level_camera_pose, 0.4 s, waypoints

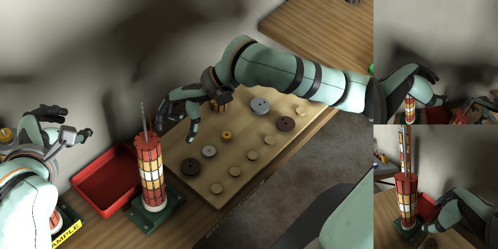R -36 769 584, -24 86 -45, -88 1 48, 34, tips 13 7 105, 12 71 106, 5 36 60. L -174 568 447, 51 57 64, 78 1 -63, 40, tips 13 -13 104, 18 -65 105, 4 -66 105. Base. Camera 949, -1 79 62, 100 2 0
R491692396476586455412501548034t500500500i500500500m500500500 L456642362551557564578501437040t500500500i500500500m500500500 B500500500

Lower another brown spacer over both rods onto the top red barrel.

R499722409495577436400499507034t500501500m500500502 Lt500501499
